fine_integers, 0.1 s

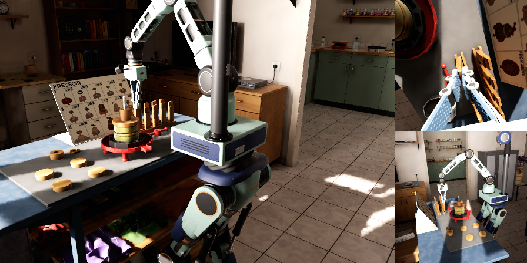R 548 -64 967, 1 0 -100, 100 -6 1, 7. Base. Camera -650 911 1363, 61 -72 -33, -76 -65 1
54817,-6396,96709,22862,21435,57,657,0,0,0

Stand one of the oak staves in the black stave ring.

54264,-4554,98409,25461,18266,40,0,-10,16,1
